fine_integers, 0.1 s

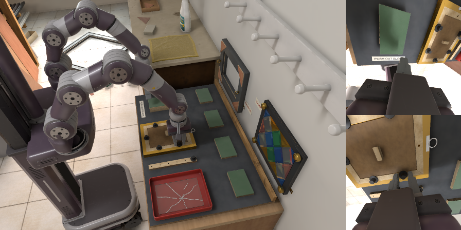R 479 -247 60, -1 0 -100, 99 -16 -1, 27. L 425 40 109, -6 -32 -95, -16 -93 33, 0. Base. Camera 261 -909 923, 20 68 -71, 94 -33 -5
47913,-24697,5990,-23894,-20325,101,2652,42470,3996,10912,28014,-2347,-516,0,0,0,0

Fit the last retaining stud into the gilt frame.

48397,-26291,7200,-23888,-20313,119,2652,42438,4006,10911,28016,-2348,-510,0,-5,0,0
